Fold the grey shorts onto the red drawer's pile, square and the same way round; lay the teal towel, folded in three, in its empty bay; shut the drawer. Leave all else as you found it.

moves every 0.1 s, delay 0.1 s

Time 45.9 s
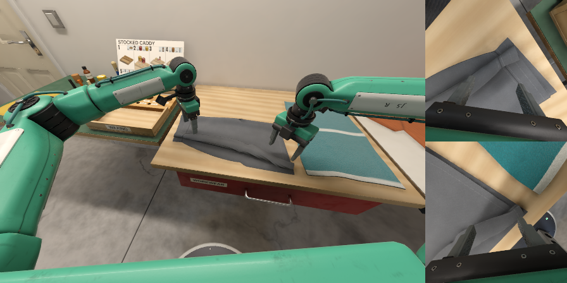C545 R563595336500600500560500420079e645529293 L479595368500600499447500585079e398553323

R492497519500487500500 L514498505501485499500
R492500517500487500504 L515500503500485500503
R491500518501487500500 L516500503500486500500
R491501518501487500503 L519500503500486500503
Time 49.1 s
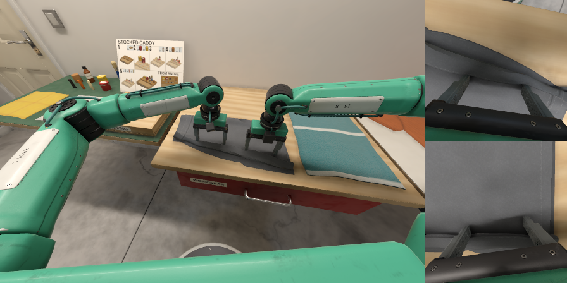C545 R549606343500600500599500484099e633532309 L500606355500600500401500517099e412559328

R497499488 L497499487
R498499492 L498499492
hold
hold
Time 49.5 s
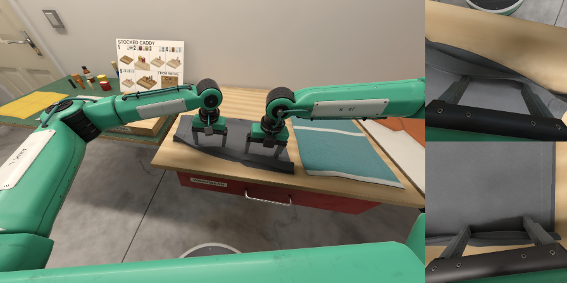C545 R548606339500600500599500484099e634532308 L499606351500600500401500517099e410559328

hold
hold
hold
R499499494 L499499494
R498499489 L498499489
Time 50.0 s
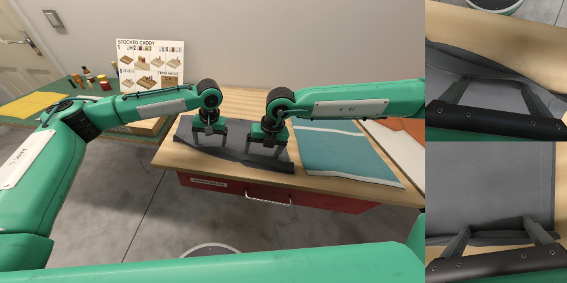C545 R548606339500600500599500484099e634532308 L499606351500600499401500517099e410559328

R497498485 L497499485
R496498484e499496499 L496499483
R496499483e499496499 L496499483e494498498
R497499483e500497499 L496499483
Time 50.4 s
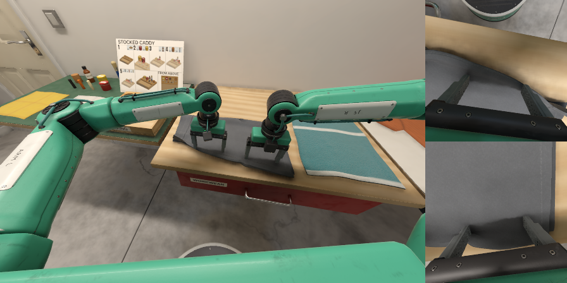C545 R547605333499600500599501484099e634531307 L498606345500600500401500517099e408559327

R497499483 L497498483
R497498483 L497498483
R497497485 L497498485
R497497487 L497498487
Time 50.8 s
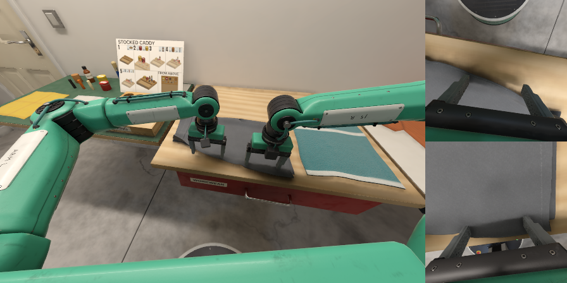C545 R546605326500600500599500484099e634530307 L497605338500600500401500517099e406558326

R498498492
L499499497
L499499499
hold
R499500498 L498497500500500500491
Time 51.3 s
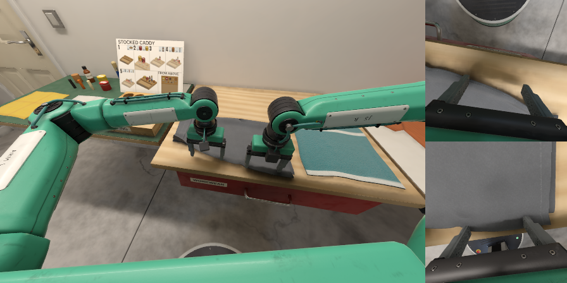C545 R546605324500600500599500484099e634530306 L497605335500600499401500517099e405558326

R499500494 L495487504
R498500490 L490478509500500500486
R497499488 L487481514
R497497489501499500495 L486491519500500500491
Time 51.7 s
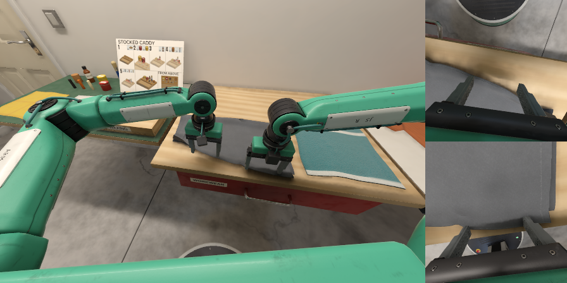C545 R545605322500600499599500484099e634530306 L495600338500600499401500517081e403556325

R499486496500495500500 L486496525
R500475504500490500497 L486496528501500500492
R501477507500486500500 L486496531
R501485508500484500497e499496498 L485497532500500500491
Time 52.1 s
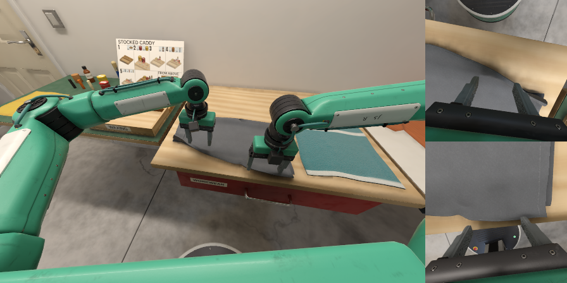C545 R545600320499600500600500491091e635528305 L489598348500600499401500517064e400555324

R501491508500483500500e500498499 L485498533
R501493509500483500497 L485499532501500500492
R502494508500483500500 L484499530
R502494508500484500497 L482501528501500500493e498497499
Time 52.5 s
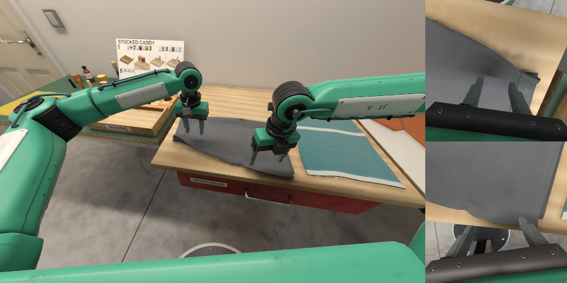C545 R546595324500600500599500515085e635527304 L483597362500600499401500517047e399555324

R501494508500484500500 L481506527
R501494508500483500497 L480511525500500500496
R501495509500483500500 L483519517
R501496508501484500497e499501502 L486521507
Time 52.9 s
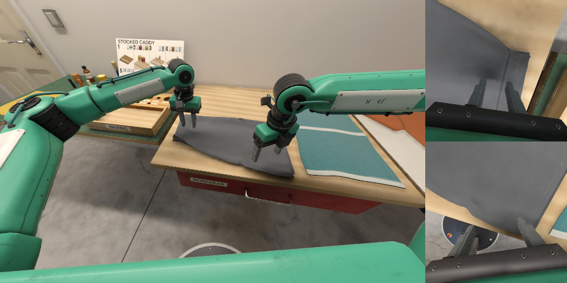C545 R547593328500600499592501539079e636528304 L475599373500600499401500517036e398555323

R501496508501484500500e500499501 L491514496
R502496508500483500496e500500501 L495504487
R502496508500483500500 L497499482
R502497509500484500497 L497499480
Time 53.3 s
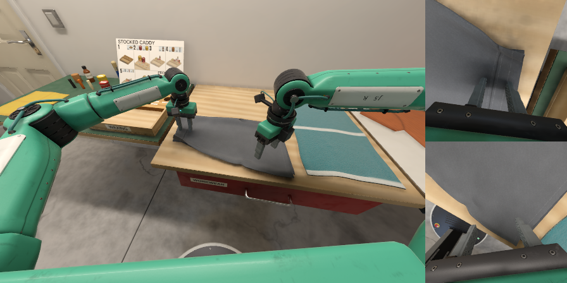C545 R547592332500600500580500560072e636528304 L471606373500600500401500517036e395558321

R502497509500484500500 L496499479
R502498509500483500497 L496499478
R502498509501483500500 L496499478
R502498508501484500497 L496499479
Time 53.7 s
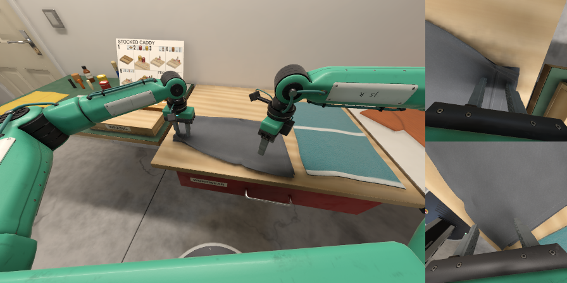C545 R548591336500600499563501578066e636530305 L470606365500600500401500517036e390559319

R502498508500484500500 L496498480
R502499509500484500497 L497498481
R502499509500483500500e498501503 L497498482
R502499508500484500500e498500502 L497498484
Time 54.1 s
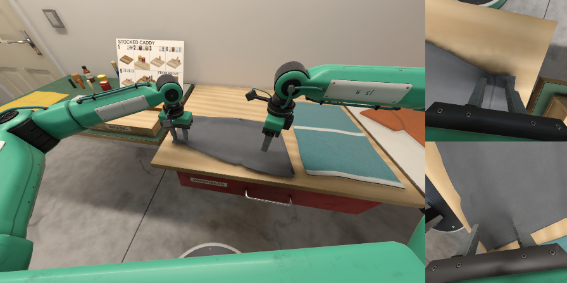C545 R549591340500600500543500590060e636532306 L469605357500600500401500517036e386559316

R501498505500490500500 L498498489
R500499501
hold
hold
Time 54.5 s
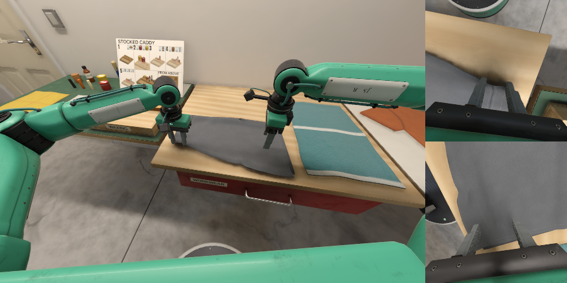C545 R550590342500600500528500596060e635531306 L468605352500600500401500517036e384559315

hold
R498499502500499500500 L499487496500505500503
R496499505500498500500 L499477494500510500500e499485499
R495499507500497500500 L499478495501514500500e501486500
R495499508501497500497 L499486498500515500500
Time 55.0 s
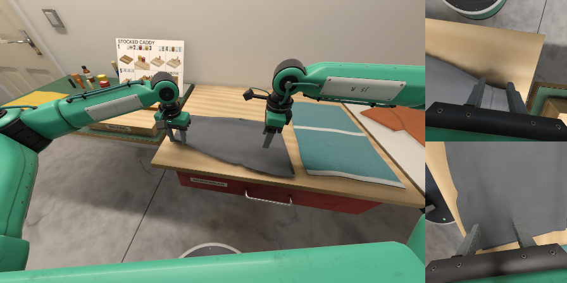C545 R549590344500600500527501596060e635531307 L468600351500600499403500524039e383556315

R494499510501497500500 L499491499500515500500
R494500511500496500500 L499493500500515500500
R493499512500495500500 L499493500500516500500
R493499512500495500500 L499493501500515500500
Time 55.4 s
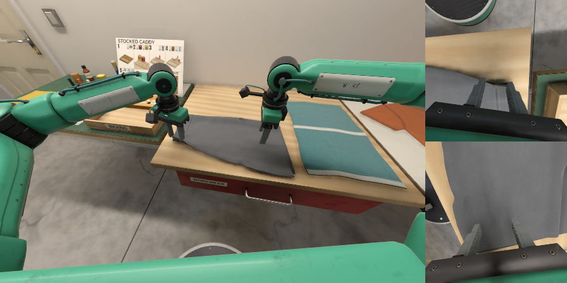C545 R547590348500600500522500597057e632531310 L468595351500600500410500544039e383554315

R493499513500496500500 L499494502500515500500
R493499513500496500496e490496509 L499495502500515500503
R493499514501495500500e490497509 L499495503500515500500
R492499514501495500500 L498495504500515500500
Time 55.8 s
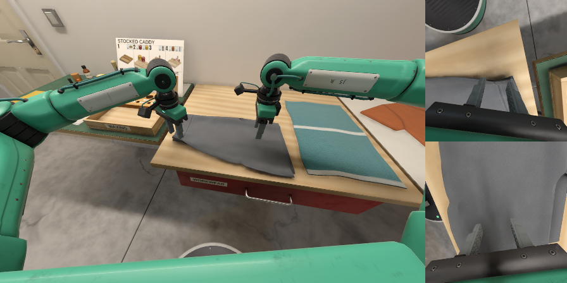C545 R544590354500600499516501599053e628531313 L467593352500600499423501563043e384553315

R492500514500495500500 L499496505500516500500
R492499514500495500497 L499496506501516500500
R492499513500495500500 L499496507501515500500
R493499513501495500500 L499496509500515500500
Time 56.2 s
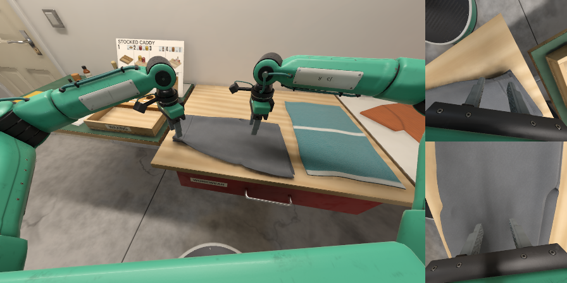C545 R541591360500600499508501600050e623531317 L467592354500600500439501579042e384554315

R493499513501495500500 L499497511500515500500
R493499513500495500500 L499498512500515500503
R494499512500496500500 L499498513500515501500
R494499511500496500497 L500498514500515501500
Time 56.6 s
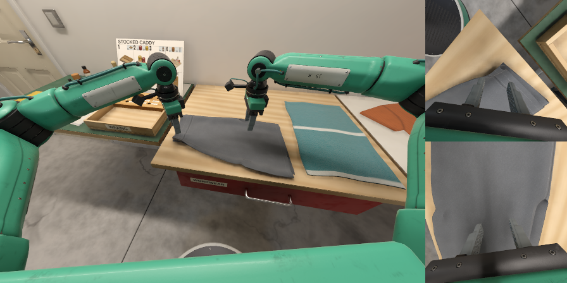C545 R538590366500600500501500600050e619532320 L466591359500600499458501591044e386554316

R495499510500496500500 L500498516501515500500
R494499509500496500500 L500499519501516500500
R495499508501497500500 L499499521500516500500
R496499506501498501500 L500499521500514500500
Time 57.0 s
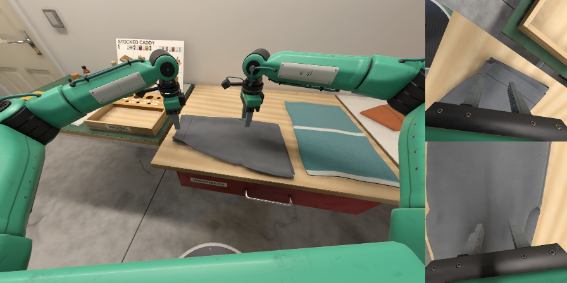C545 R536590371500600499495501600047e615532323 L466591367500600500480500598045e389554318

R498499503 L500499513500509500500
R499499500500499500500 L500499504
hold
L500499499
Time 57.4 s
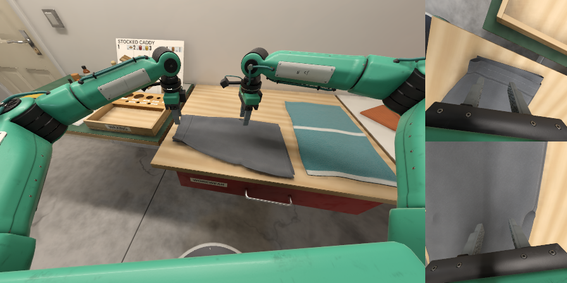C545 R535590373499600500493500600047e614533323 L466591372500600499494501600045e392554320

hold
hold
R501499499
L501499499
hold
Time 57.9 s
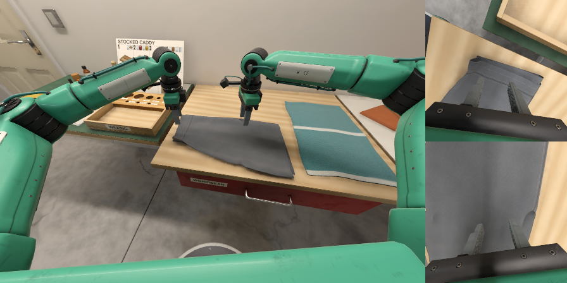C545 R535590373500600500493500600047e614533324 L466591373500600499493501600045e392554320

hold
hold
B500498499
B501492497
B503482495
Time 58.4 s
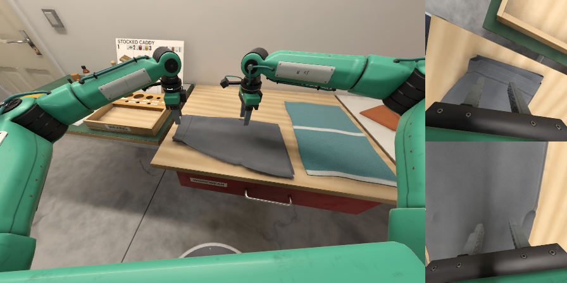C545 R535590373500600500493500600047e614533324 L467591373500600499493501600045e393554320

R502500500 B504472492
B505463489
B506456486
B507449484
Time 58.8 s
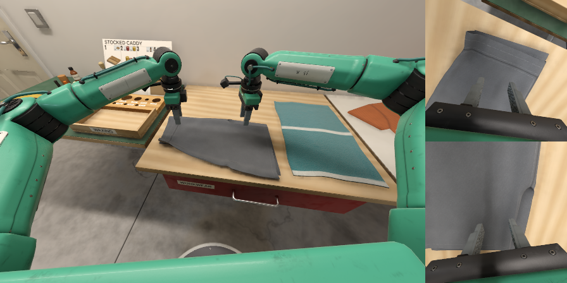C545 R535591373500600500493500600047e612533324 L467591373500600499493501600045e390554319

B507442482
B508437481
B508433480
B508430478
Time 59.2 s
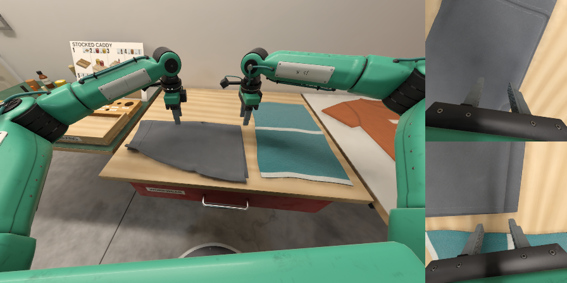C545 R535590373500600500493500600047e610533324 L467591373500600499493501600045e388554318

B509429478
B509429478
B509431479
B508433479
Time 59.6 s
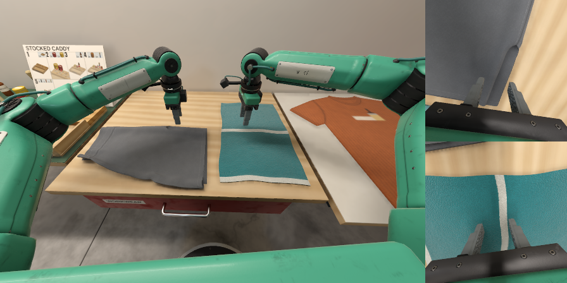C545 R535591373500600500493500600047e610533323 L467591373500600499493501600045e388554318

B508437480
L499499499 B507443482
B506450485
B506457487
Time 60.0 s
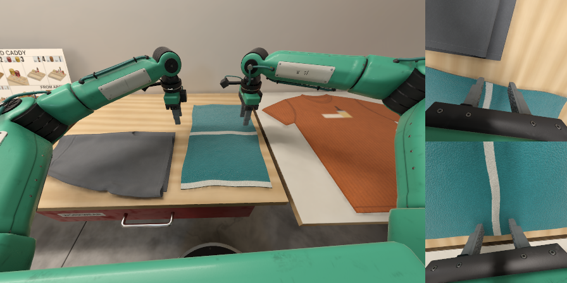C545 R535591373499600500493500600047e610533323 L466591373499600499493501600045e388554318

B505464489
B504473491
B502483494
B501493498
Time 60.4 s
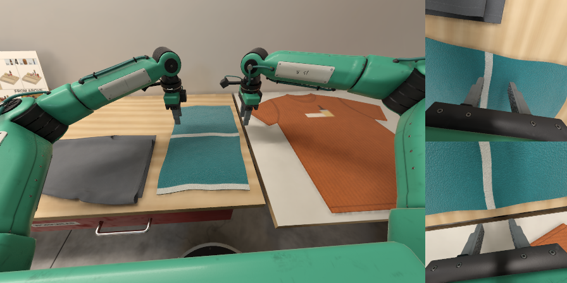C545 R535591373499600500493500600047e612533323 L466591373499600499493501600045e390554319

hold
hold
hold
hold
